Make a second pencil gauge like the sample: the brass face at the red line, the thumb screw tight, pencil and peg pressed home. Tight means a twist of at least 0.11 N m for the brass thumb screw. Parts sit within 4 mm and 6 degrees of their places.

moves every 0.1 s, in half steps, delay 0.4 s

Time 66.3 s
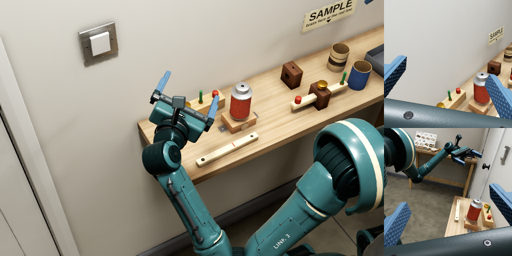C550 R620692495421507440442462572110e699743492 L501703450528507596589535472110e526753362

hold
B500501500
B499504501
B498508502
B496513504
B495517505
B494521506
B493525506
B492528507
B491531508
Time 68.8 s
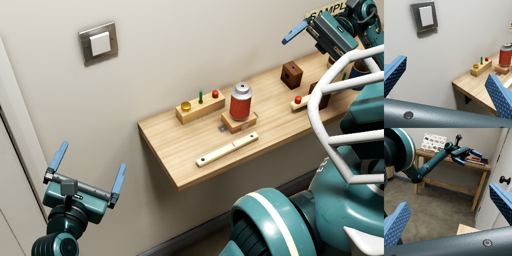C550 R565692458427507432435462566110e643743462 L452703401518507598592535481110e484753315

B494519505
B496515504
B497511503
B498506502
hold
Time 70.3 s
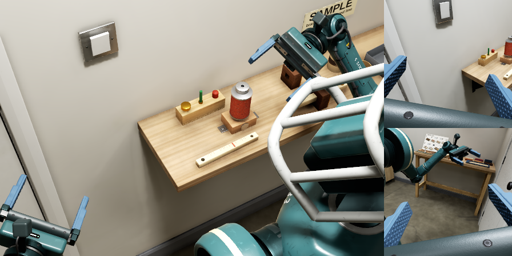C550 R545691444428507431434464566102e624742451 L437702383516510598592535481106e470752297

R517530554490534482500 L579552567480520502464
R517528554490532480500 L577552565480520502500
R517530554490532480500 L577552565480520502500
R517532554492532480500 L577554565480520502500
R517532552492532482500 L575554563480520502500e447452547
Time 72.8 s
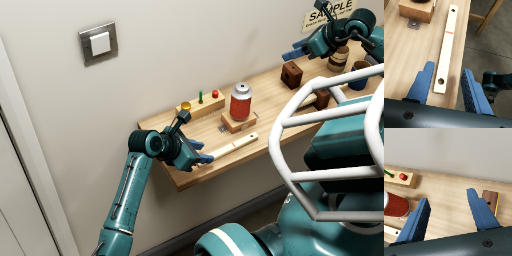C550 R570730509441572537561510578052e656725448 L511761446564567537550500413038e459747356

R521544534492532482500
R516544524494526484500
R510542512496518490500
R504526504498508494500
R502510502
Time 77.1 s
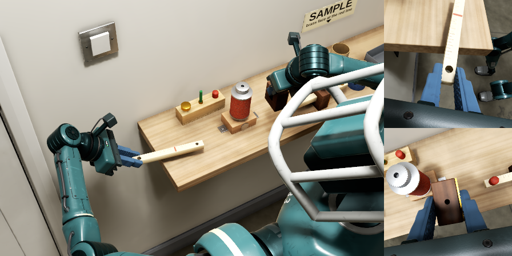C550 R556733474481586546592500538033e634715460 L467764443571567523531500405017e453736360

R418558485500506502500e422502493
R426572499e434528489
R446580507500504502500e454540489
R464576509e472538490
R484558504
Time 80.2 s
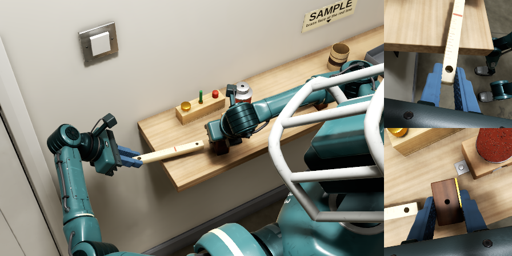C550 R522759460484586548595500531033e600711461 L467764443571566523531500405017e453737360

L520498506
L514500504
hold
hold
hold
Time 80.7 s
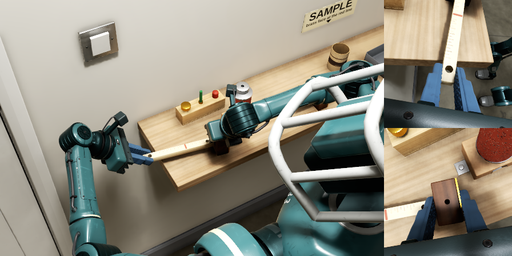C550 R522759460484586548595500531033e600711461 L475764445571566524531501405017e455739360

L524500508
L548500515
L564500519
L564500519
L564500519
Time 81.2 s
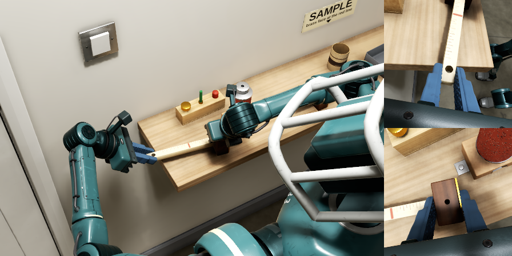C550 R522759460484586548595500531033e600711461 L477764445571566524531501405017e455739360

L562500519e514504518
L560500517
L552500515
L532500509
L512500502
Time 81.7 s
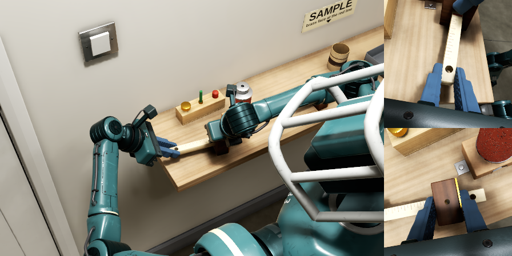C550 R522759460484586548595500531033e600711461 L493764451571566524532501405017e459742364

hold
hold
R500504500500500500512
hold
hold
hold
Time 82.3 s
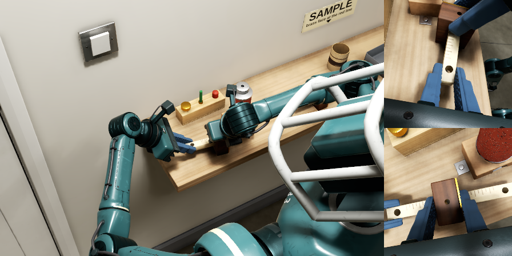C550 R522759460484586548595500531033e600711461 L501764454571566524532501405017e461743367

R500488500
R500468500
R490452512500502500497
R475450534
R459460557500504500500
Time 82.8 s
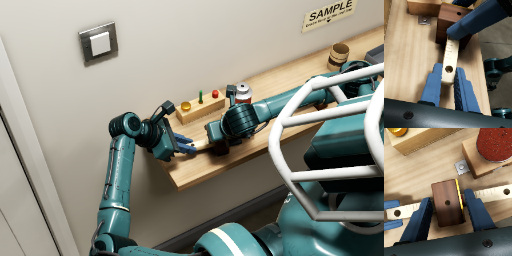C550 R522760460484586548595500531045e600711461 L502764453571566524531501405017e462743367

R449472573500506500500
R443476579500508500500
R443476581502506500500
R437476573502506500500
R431482561502506502500
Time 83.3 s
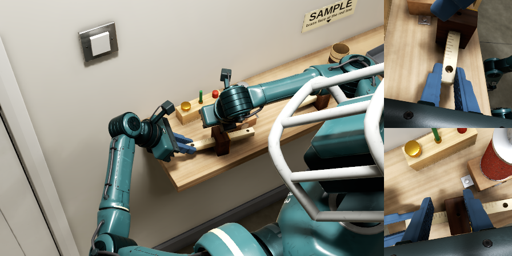C550 R517750466485586548596500529042e597706461 L502764453571566524531501405017e461743367

R437498539502504502500
R460524519
R484534506
hold
hold
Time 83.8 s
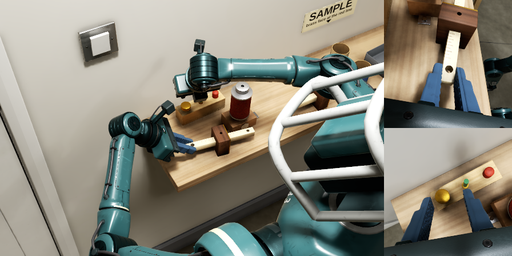C550 R501745485489587548597500523042e582702455 L502764453571566524531501405017e461743367

hold
R510518494
R518534492500502500500
R514542494
R504536498
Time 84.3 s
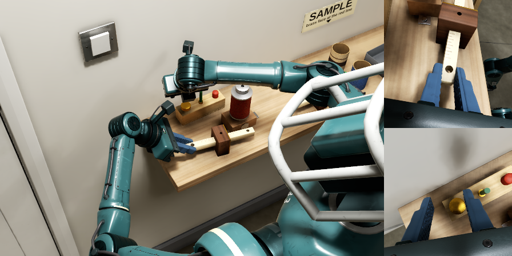C550 R496749487489586549597500522042e577703452 L502764453571566524531501405017e461743367

R500536498
R500532500
R500520500
R500508500
hold
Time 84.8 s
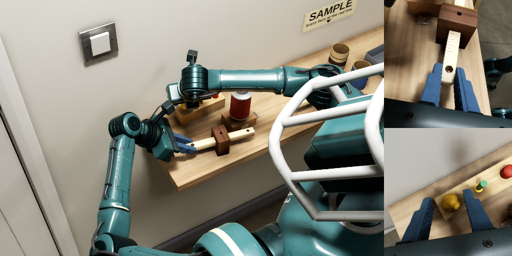C550 R499757486489586549598500521042e579707453 L502764453571566524531501405017e461743367

R500500500500500500460
R500500500500500500460
R500498500500500500461
hold
hold
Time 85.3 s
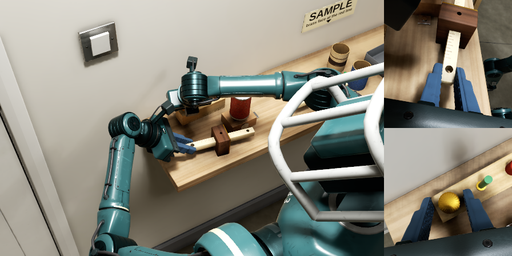C550 R499761486489586549598500521042e579710453 L502764453571566524531501405017e461743367

R500500500
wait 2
R500478500
R500458498500498500500
R500446498500496500500 L500500500
R502448496500490500500
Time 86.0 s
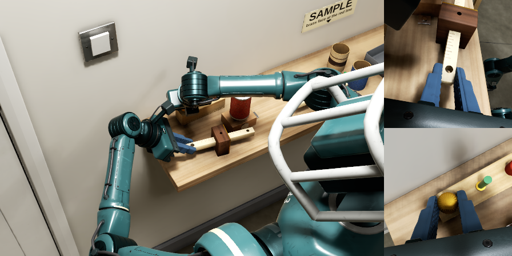C550 R499761486489586549598500521026e579710453 L501764453571566524531501405017e461743367

R508452490500480498500
R514458482498470498500
R520466474498464498500
R523472470498464500500
R527478466500464500500
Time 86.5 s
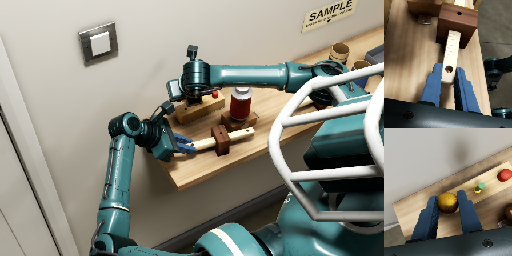C550 R499750486486586549596500527026e580705454 L501764453571566524531501405017e462743367

R529482464500462498500
R529484462500462498500
R529486462498462498500
R531490461498464498500
R531496461498464498500
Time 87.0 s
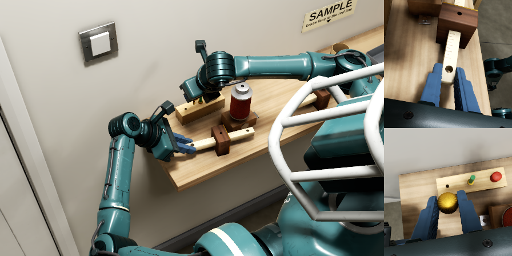C550 R505742478472586542583500556026e593702460 L501764453571566524531501405017e462743367

R529506462498464500500
R525518468498464500500
R518530480500474500500
R508538490500484498500
R500526498500492498500
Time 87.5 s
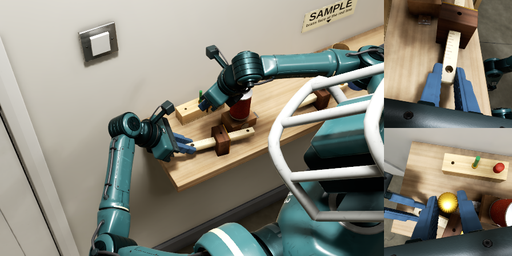C550 R513739468460587530560499580026e606702463 L501764453571566524531501405017e462743367

R500510500
R500500500
hold
R502500498
R516502486498500502500
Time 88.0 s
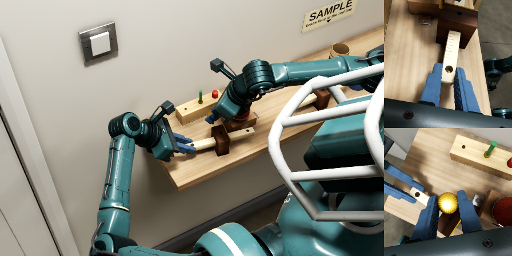C550 R516745464456587523545499589026e613706463 L501764453571566524531501405017e462743367

R530504474498502502500
R530510474
R518516482
R508522492500500500500
R502522498
hold
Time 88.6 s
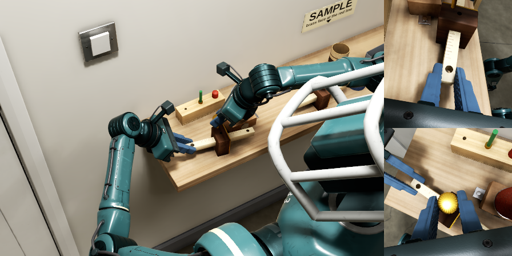C550 R520746461455586523546500589026e616707463 L502764453571566524531501405017e462743367

R500504500
hold
hold
R500510500
R500516500500500500510
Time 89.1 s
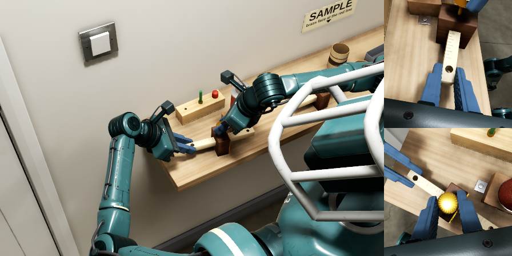C550 R521750459455586523546500589026e618709463 L501764453571566524531501405017e462743367

R500514500500500500509
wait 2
R500500500500500498500
R500502500496500492500
R500502500492500484500e476482502
R502502500488500476500
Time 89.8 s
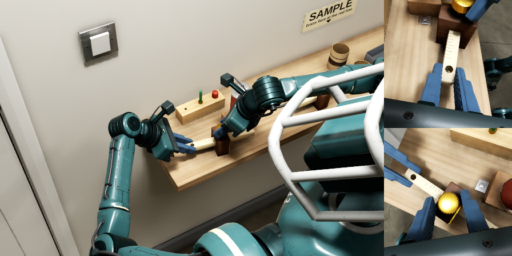C550 R521753459455586523546500589035e618710463 L501764453571566524531501405017e462743367

R502502500486500470500
R502502500483500468500
R502502500483502468500
R502502498485502468500
R504502498486500470500
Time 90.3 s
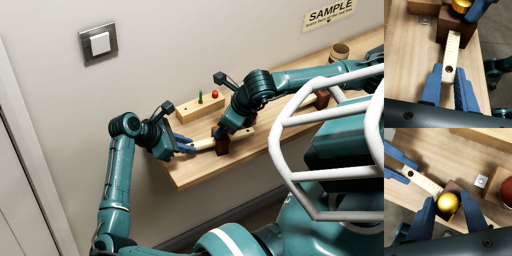C550 R521753459467593517546500589035e614708463 L501764453571566524531501405017e462743367

R502500500488500476500
R502500500492494482500
R502500500498462488500
R500500500500426494500
R500500500500406498500
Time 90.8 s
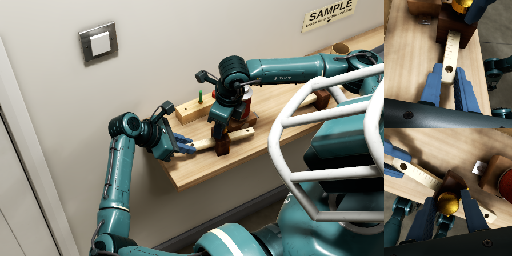C550 R522754459494600503546501589035e601704462 L501764453571566524531501405017e462743367

R500500500500402500500
R500500500500402500500
R500498500500402498500
R500498500500402498500
R500500500500402498500
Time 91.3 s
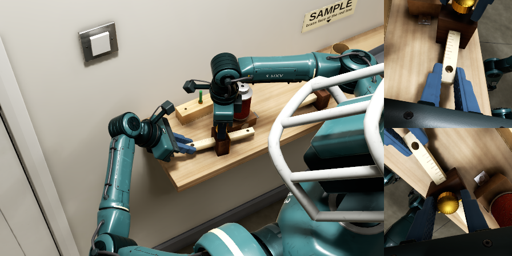C550 R522754459500600500495500600035e596703461 L501764453571566524531501405017e462743367

R500502500500402498500
R500500500500402498500
R500500500500402498500
R500500500500408498500
R500500500500440498500
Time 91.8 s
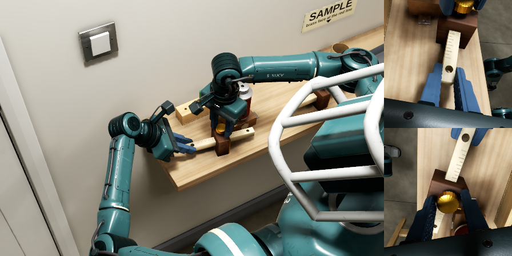C550 R522754459500600500420500560035e597702461 L501764453571566524531501405017e462743367

hold
hold
R500500500500500500465
hold
hold
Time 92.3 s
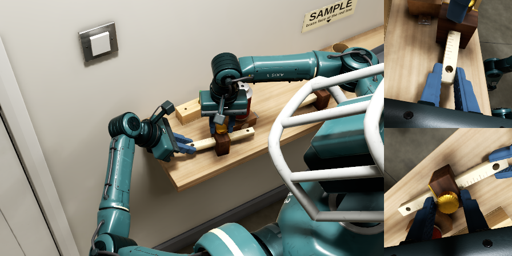C550 R522754459500600500400500494035e597701461 L501764453571566524531501405017e462743367

hold
hold
hold
hold
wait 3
R500500500500544500500
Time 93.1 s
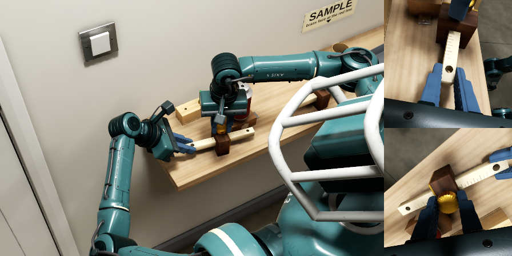C550 R522754459500600500400500493026e597701461 L501764453571566524531501405017e462743367

R500500500500590502500
R500502500500610502500
R500502500500610502500
R498502500500612504500
R498502500500612504500
R498502500502612504500
R498502502502612504500
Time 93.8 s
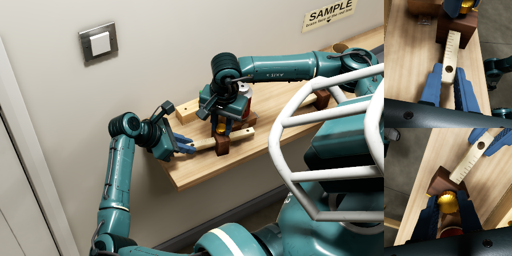C550 R522754459500600500414500551026e597702461 L502764453571566524531501405017e462743367

R498502502502612504500
R500502502502612504500
R500502502502612502500
R500502502502610502500
R498502502502612502500
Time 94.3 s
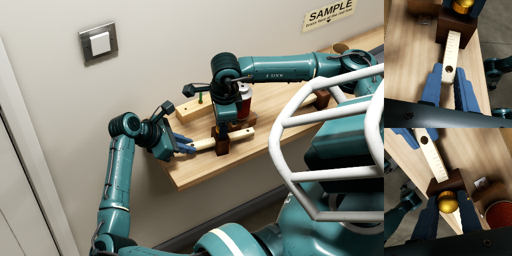C550 R522754458500600499496501600026e596703461 L502764453571566524531501405017e462743367

R500502502502612502500
R500502502502612502500
R500502500502612502500
R500502500500610502500
R500502500500610502500
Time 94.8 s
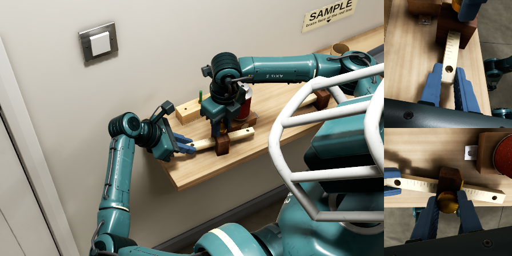C550 R522754458500600499582501557026e597704461 L501764453571566524531501405017e461743367

R500502500500612502500
R500502500500612502500e498500500
R500502500500612502500
R500502500500604502500
R500502500500568502500
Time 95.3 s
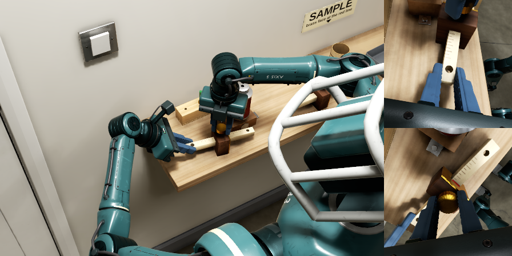C550 R522754459500600500593500462026e597705461 L501764453571566524531501405017e461743367

hold
R498502500502504500500
hold
hold
R500502502500498502510
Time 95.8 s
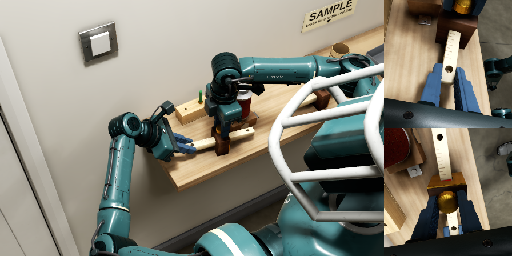C550 R522754459500600499537500407026e597706461 L502764453571566524531501405017e462743367

R500502502500498502509
hold
R500500498500500500500
R500500500500492500500
R500500500500454500500
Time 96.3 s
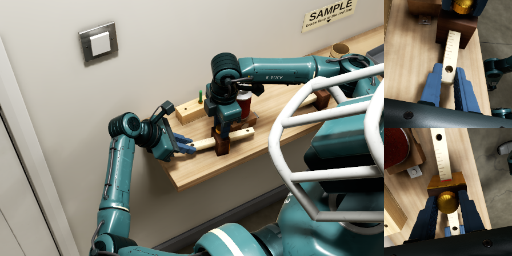C550 R522754459500600500537500407034e596706461 L501764453571566524531501405017e462743367

R500500500500414498500
R500500500500392498500
R498500500500386498500
R500500500500386498500
R500500500500386498500
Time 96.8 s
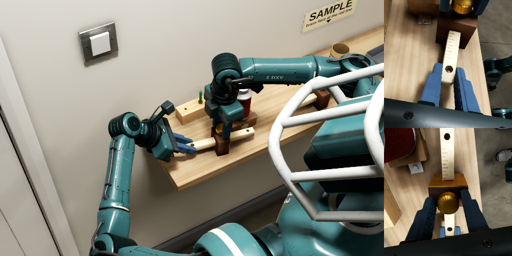C550 R522754459499600500556500417035e597706461 L501764453571566524531501405017e461743367

R500498500500386498500
R500498500500386498500
R500500500500386498500
R500502500500386498500
R500500500500386498500
